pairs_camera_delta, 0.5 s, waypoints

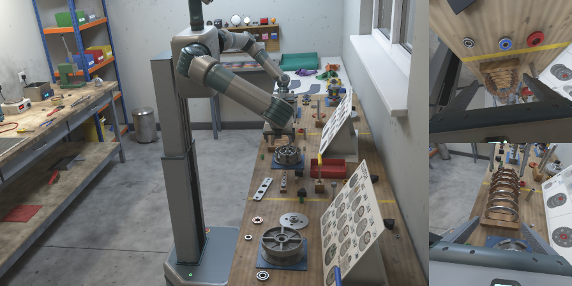R 341 -17 2143, 21 36 91, 98 -1 -22, 121. L 390 -127 2370, -8 93 -35, 98 0 -22, 127. Base. Camera 953, -10 -91 -40

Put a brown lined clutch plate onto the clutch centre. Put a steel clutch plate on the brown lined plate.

R: position x=+9 y=+11 z=+31 rotation rx=+1.4 ry=-2.4 rz=+5.1 | L: position x=-1 y=+32 z=-14 rotation rx=+0.0 ry=-0.2 rz=-0.6 | base forward=+0 left=+0 turn_left=+0.0
